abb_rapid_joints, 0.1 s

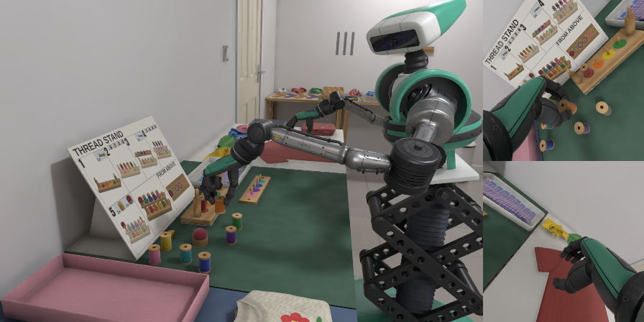R joints -9 48 16 144 28 -71 34, 451 -293 113, 27 -1 -96, 96 -5 27, 47, tips 14 16 124, 21 78 125, 4 78 125, -13 78 122, -28 80 110. L joints 44 69 -24 92 69 -61 1, 585 430 107, 4 4 -100, -98 17 -3, 18, tips 16 -30 124, 24 -63 125, 6 -64 126, -10 -43 56, -22 -42 51. Torso joints 184. Base. Camera 331 1307 496, 21 -93 -30, -97 -22 1
T_ROB_R: MoveAbsJ [-8.9,47.8,16.0,143.7,28.2,-70.7,34.0], vmax, fine, tool0;
T_ROB_R: g_MoveTo 46.9;
T_ROB_R: Set_thumb [14.4,15.8,124.3];
T_ROB_R: Set_index [20.8,77.6,125.1];
T_ROB_R: Set_middle [4.2,77.9,125.1];
T_ROB_R: Set_ring [-12.5,78.1,121.9];
T_ROB_R: Set_little [-27.8,79.6,109.6];
T_ROB_L: MoveAbsJ [43.6,68.7,-24.3,92.4,68.8,-61.1,1.0], vmax, fine, tool0;
T_ROB_L: g_MoveTo 18.3;
T_ROB_L: Set_thumb [15.5,-30.2,124.3];
T_ROB_L: Set_index [23.9,-62.8,125.0];
T_ROB_L: Set_middle [5.7,-64.2,125.6];
T_ROB_L: Set_ring [-10.0,-43.0,55.7];
T_ROB_L: Set_little [-21.8,-41.6,50.9];
Set_torso [184.5];
Set_base [0.0,0.0,0.0];

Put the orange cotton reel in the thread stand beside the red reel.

T_ROB_R: MoveAbsJ [-9.0,47.8,15.9,143.6,28.2,-70.5,34.0], vmax, fine, tool0;
T_ROB_R: Set_thumb [14.5,15.6,124.3];
T_ROB_R: Set_index [20.8,77.7,125.1];
T_ROB_R: Set_ring [-12.5,78.7,121.9];
T_ROB_R: Set_little [-27.8,79.4,109.6];
T_ROB_L: MoveAbsJ [47.1,65.4,-28.1,95.2,63.4,-62.8,6.7], vmax, fine, tool0;
T_ROB_L: g_MoveTo 3.5;
T_ROB_L: Set_thumb [16.3,-46.9,119.3];
T_ROB_L: Set_index [22.6,-55.4,122.9];
T_ROB_L: Set_middle [5.5,-54.5,122.2];
T_ROB_L: Set_ring [-10.2,-43.3,55.5];
T_ROB_L: Set_little [-21.4,-41.6,50.9];
Set_base [0.0,-0.3,0.0];
